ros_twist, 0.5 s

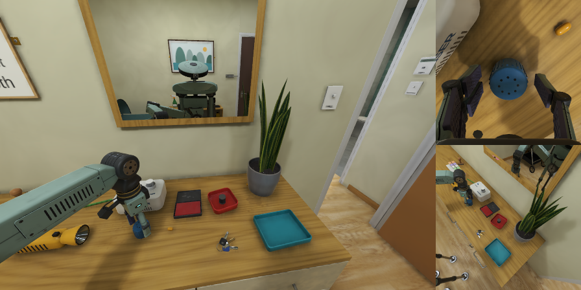R 633 173 36, 0 0 -100, -78 -63 0, 74. Base. Camera 246 -19 504, 88 -19 -43, -21 -98 0

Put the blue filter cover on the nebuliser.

twist: {linear: {x: 0.000, y: 0.000, z: -0.018}, angular: {x: 0.00, y: 0.00, z: 0.00}}
gripper: {position: 0.039}
cmd_vel: {linear: {x: 0.000, y: 0.000}, angular: {z: 0.000}}
